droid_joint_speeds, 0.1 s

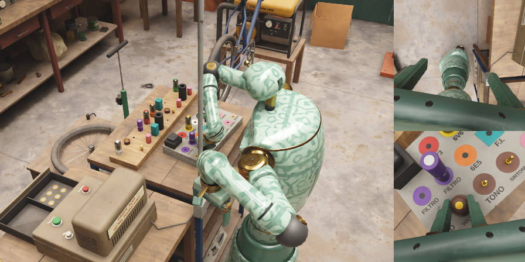R joints 106 12 -119 129 -149 117 125, 360 -123 72, 38 -39 -84, -71 -70 0, 28. L joints 84 126 -37 131 -118 153 -163, 153 451 334, 0 -1 -100, 90 -43 0, 110. Torso joints 346. Base. Camera -83 1302 1390, 24 -73 -64, -95 -31 0

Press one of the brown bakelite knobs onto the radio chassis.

[-0.01, 0.04, 0.03, 0.00, 0.03, -0.02, -0.03, 0.65, 0.00, 0.00, 0.00, 0.00, 0.00, 0.00, 0.00, 0.00, 0.001, 0.000, 0.000, 0.00]
